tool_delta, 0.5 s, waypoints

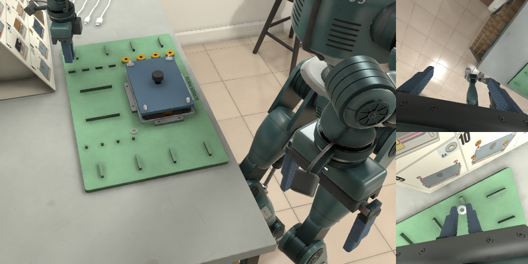R -329 774 1084, 0 100 0, -4 0 100, 18. L 183 523 389, 0 100 0, -58 0 81, 110. Base. Camera 842, 2 70 72, 100 -3 0

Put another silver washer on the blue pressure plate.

R422428468500500500482 L500500500 B500500500
